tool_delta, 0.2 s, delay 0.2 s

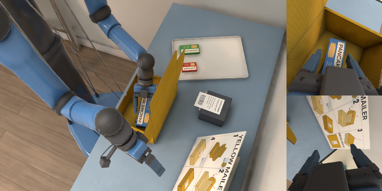R -60 826 201, 42 85 -31, 65 -52 -55, 94. L -93 1058 495, -8 76 -65, -99 -1 12, 76. Base. Camera 1123, -8 88 47, 100 10 0

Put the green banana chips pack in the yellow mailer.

R500500499 L493469408524507465503 B500500500
